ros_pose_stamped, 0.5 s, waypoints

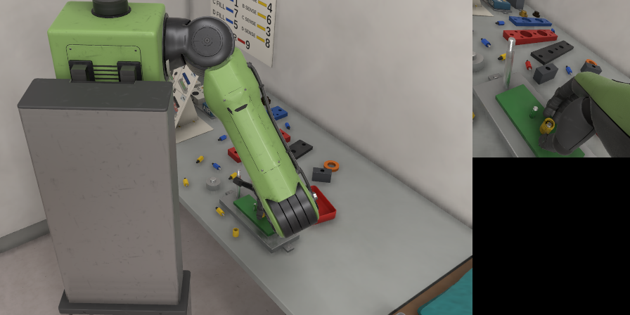R 263 -308 49, 9 19 -98, 90 -44 0, 25, tips 15 26 125, 24 67 126, 6 66 125, -10 42 58. Base. Camera -867 -220 1085, 80 -1 -60, 1 -100 2
pose: {position: {x: 0.2634, y: -0.3080, z: 0.0488}, orientation: {x: -0.844, y: -0.526, z: -0.088, w: 0.055}}
gripper: {position: 0.0253}
thumb: {thumb_x: 0.0146, thumb_y: 0.0260, thumb_z: 0.1245}
index: {index_x: 0.0242, index_y: 0.0669, index_z: 0.1259}
middle: {middle_x: 0.0059, middle_y: 0.0657, middle_z: 0.1251}
ring: {ring_x: -0.0101, ring_y: 0.0420, ring_z: 0.0579}
base: {forward: 0.0000, left: 0.0000, turn_left: 0.000}

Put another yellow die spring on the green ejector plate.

pose: {position: {x: 0.2634, y: -0.3080, z: 0.0659}, orientation: {x: -0.842, y: -0.530, z: -0.088, w: 0.056}}
gripper: {position: 0.0265}
thumb: {thumb_x: 0.0146, thumb_y: 0.0265, thumb_z: 0.1244}
index: {index_x: 0.0243, index_y: 0.0677, index_z: 0.1249}
middle: {middle_x: 0.0059, middle_y: 0.0671, middle_z: 0.1251}
ring: {ring_x: -0.0101, ring_y: 0.0408, ring_z: 0.0650}
base: {forward: -0.0001, left: 0.0000, turn_left: 0.000}
